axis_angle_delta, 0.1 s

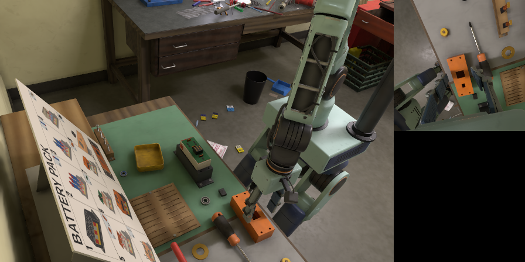R 322 170 78, 1 1 -100, 100 -8 1, 68. Base. Camera 790 469 795, -44 -60 -67, -85 51 11

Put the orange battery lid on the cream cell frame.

position: 0.0 -0.1 -0.2; rotation: 0.44 -0.03 0.90 0.1
base: 0.0 0.0 0.0
